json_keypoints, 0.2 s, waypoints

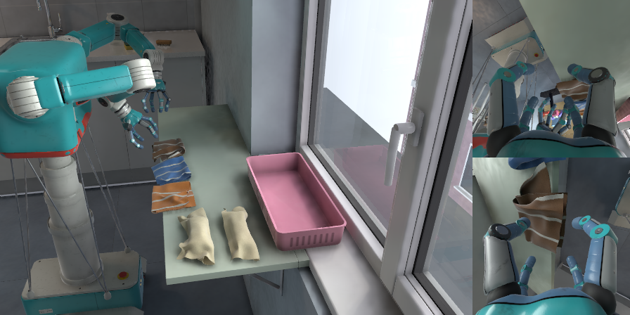R 337 54 59, 57 0 -82, -60 68 -41, 84, tips 0 -49 123, 49 0 123, 0 49 123, -49 0 123. L 371 242 97, -2 -33 -94, 91 38 -15, 69, tips 0 41 123, 42 0 123, 0 -41 123, -41 0 123. Base. Camera 461 -1494 768, 12 88 -47, 99 -14 -1
{"right": {"points": [268.0, 53.1, 157.2, 367.8, 17.9, 80.4, 305.3, 89.2, 37.1], "thumb": [0.0, -48.9, 123.1], "index": [48.8, 0.0, 122.8], "middle": [0.0, 48.7, 123.3], "ring": [-48.8, 0.0, 123.1]}, "left": {"points": [372.6, 281.7, 210.5, 411.3, 258.9, 90.6, 329.7, 225.2, 104.0], "thumb": [0.0, 41.3, 122.8], "index": [41.6, 0.0, 122.8], "middle": [0.0, -41.4, 122.8], "ring": [-41.4, 0.0, 123.1]}, "base": [0.0, 0.0, 0.000]}

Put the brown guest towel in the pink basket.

{"right": {"points": [266.0, 65.0, 145.6, 369.2, 30.2, 73.0, 308.2, 102.0, 27.3], "thumb": [0.0, -49.1, 123.1], "index": [49.2, 0.0, 122.8], "middle": [0.0, 49.1, 123.3], "ring": [-49.1, 0.0, 123.1]}, "left": {"points": [371.7, 286.3, 203.6, 409.4, 265.7, 82.9, 331.7, 224.1, 99.0], "thumb": [0.0, 41.5, 122.9], "index": [41.9, 0.0, 122.9], "middle": [0.0, -41.6, 122.7], "ring": [-41.7, 0.0, 123.1]}, "base": [-0.1, 0.0, 0.000]}
